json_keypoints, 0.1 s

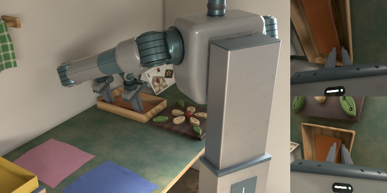R 550 98 39, 17 -29 -94, -47 81 -34, 20. L 723 200 37, 17 -29 -94, -48 81 -34, 20. Base. Camera -957 734 890, 83 -37 -43, -42 -91 -2
{"right": {"points": [529.6, 133.6, 151.5, 559.1, 82.2, 45.3, 540.4, 114.6, 31.8]}, "left": {"points": [701.9, 234.8, 149.4, 713.1, 216.0, 29.7, 732.4, 183.3, 43.4]}, "base": [0.0, 0.0, 0.000]}

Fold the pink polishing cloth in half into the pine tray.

{"right": {"points": [527.3, 137.6, 172.6, 556.0, 88.3, 65.1, 537.1, 121.0, 52.5]}, "left": {"points": [699.7, 239.3, 171.4, 708.8, 222.7, 51.2, 728.4, 189.7, 64.0]}, "base": [-0.1, -0.2, 0.000]}
